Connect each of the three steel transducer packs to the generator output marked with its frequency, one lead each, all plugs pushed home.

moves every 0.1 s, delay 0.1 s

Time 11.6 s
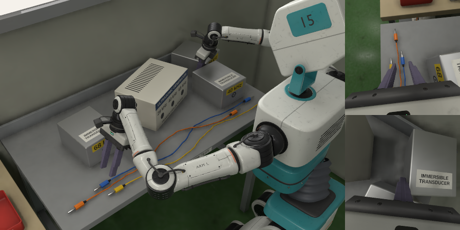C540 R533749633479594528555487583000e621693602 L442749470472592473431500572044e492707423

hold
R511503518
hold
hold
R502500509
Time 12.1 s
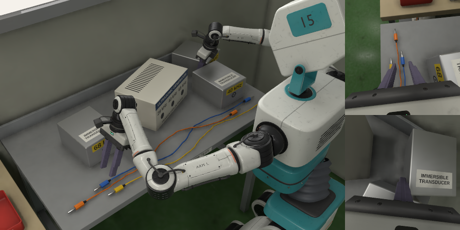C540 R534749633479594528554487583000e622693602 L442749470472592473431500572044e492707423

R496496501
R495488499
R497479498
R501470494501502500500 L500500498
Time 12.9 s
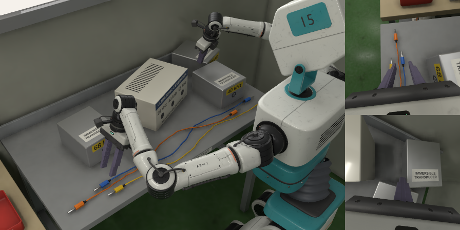C540 R535733630482593533564485576000e620684600 L443749470472592473431500572044e492706422

R521487480501519504510
R522491477500519504507
R523495475500519504511
R523498474501518503500
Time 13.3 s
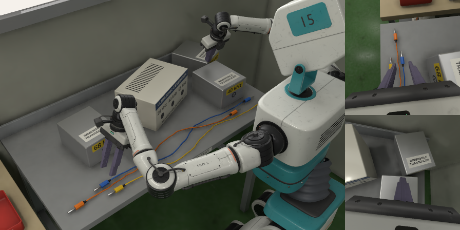C540 R544727621486591539583489554004e626680602 L443749470472592473431500572044e492707423

R523498473501518503514
R524500472500519504500e507489499
R524502472500519504506e507481496
R524503473500519503500e505476493
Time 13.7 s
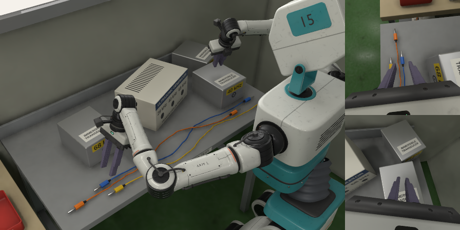C540 R554726609492589544596494529018e630677602 L443749470472592473431500572044e492707423

R523503473500519503504e504475491
R522504473500518504500e503475489
R521505474500518504500e501479490
R520506476500519503500e498480489
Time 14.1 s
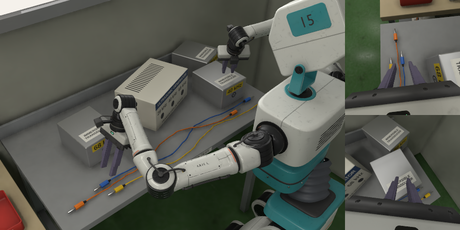C540 R564727597499588547600500501028e632666598 L443749470472592473431500572044e492707423

R519506478501519503500e497483490
R518507480501519504500e496491493
R517508482500519504500e496496496
R515510486500519504500
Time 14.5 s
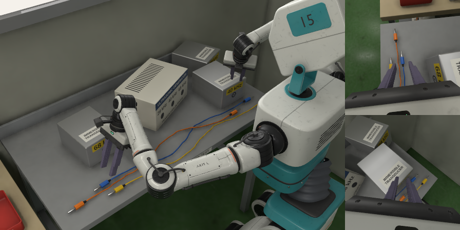C540 R573730587507588547596507472028e631660594 L443749470472592473431500572044e492707423

R514511488501518504500 L500500500500500500479
R513512491501518504500
R512514494501519504500
R510517498501519504500
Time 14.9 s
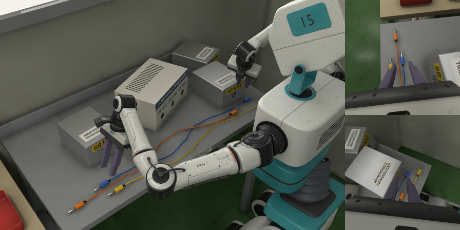C540 R579735582515588545584514447028e629660594 L443749470472592473431500572044e492707423

R509518502501518504500
R507519505501517504500
R506520507501515503500
R505517507500510502500
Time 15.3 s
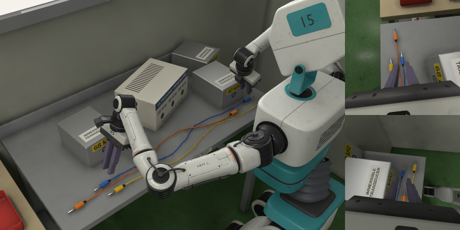C540 R583743582522588542564519426028e628663595 L443749470472592473431500572023e492707423

R503513506500505502500
R501507504
hold
R500500500
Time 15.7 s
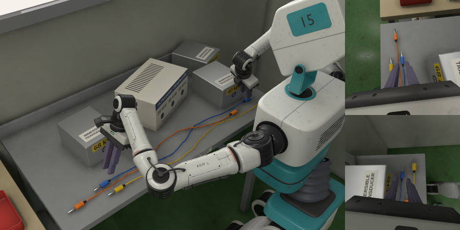C540 R585748585523589540556521420028e629666597 L443749470472592473431500572023e492707423

hold
R501501501 L500501500
R502507504 L498507498
R504515507 L495515495500501500500
R506523510500499499500e503508505 L493524493
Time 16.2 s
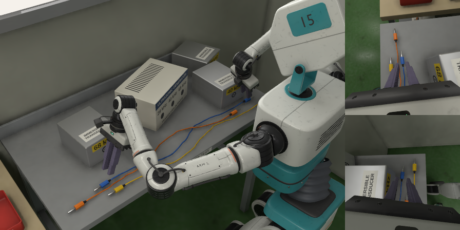C540 R585750586523589540556521420028e630667598 L442750470472592473431500572023e493707422

R508526512 L492528492501501500500
R506521509500499500500 L493522494
R504514506 L496514496
R502507503 L498507498
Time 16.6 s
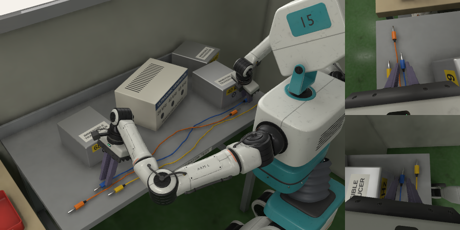C540 R588760590524588540557521421028e631671600 L439761467472592474432500573023e494709419

hold
hold
R500500500500500500472 L499501500500500501477
hold
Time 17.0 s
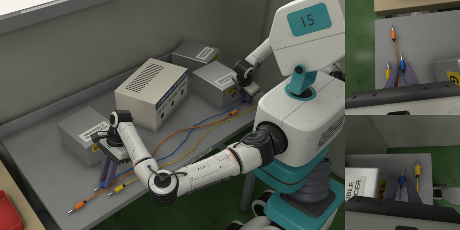C540 R589762591523589540557521421028e631672601 L439762466472593474432500573023e494709419

hold
hold
hold
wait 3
R505495502 L502498505501503500500
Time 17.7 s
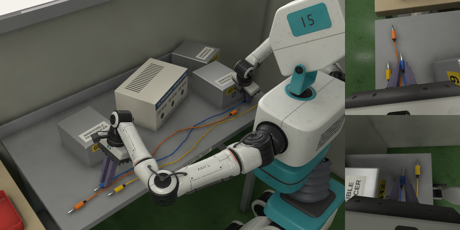C540 R589762591523589540557521421016e631672601 L439762466472592474432500573015e494709419

R512489505 L505494511501505500500
R520486510500498500500 L510491518501508500500
R523485515500494500500 L515490523502510500500
R519489516500489499500 L520491527502512500500
